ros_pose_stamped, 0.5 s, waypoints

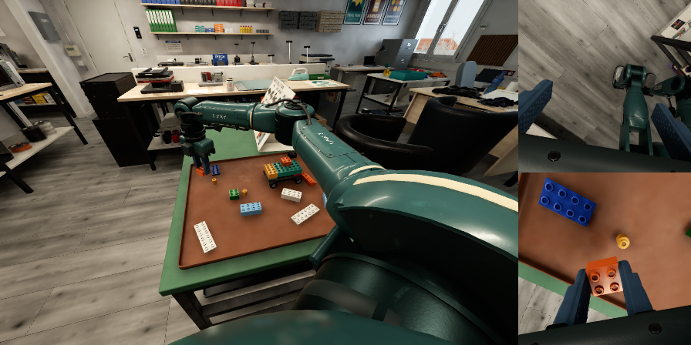R 592 -265 932, 1 -1 -100, -98 -21 -1, 31. L 272 331 1023, 1 0 -100, 1 -100 0, 110. Base. Head -44 37. Camera 92 -60 1297, 57 -55 -60, -69 -72 0
right_pose: {position: {x: 0.5925, y: -0.2649, z: 0.9317}, orientation: {x: 0.778, y: -0.628, z: 0.006, w: 0.001}}
right_gripper: {position: 0.0314}
left_pose: {position: {x: 0.2717, y: 0.3314, z: 1.0232}, orientation: {x: 1.000, y: 0.004, z: 0.005, w: 0.002}}
left_gripper: {position: 0.1100}
base: {forward: 0.0000, left: 0.0000, turn_left: 0.000}
head: {pan: -0.766, tilt: 0.649}

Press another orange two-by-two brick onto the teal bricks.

right_pose: {position: {x: 0.5033, y: -0.3686, z: 0.9563}, orientation: {x: 0.881, y: -0.473, z: -0.001, w: 0.002}}
right_gripper: {position: 0.0004}
left_pose: {position: {x: 0.2715, y: 0.3314, z: 1.0232}, orientation: {x: 1.000, y: 0.004, z: 0.005, w: 0.002}}
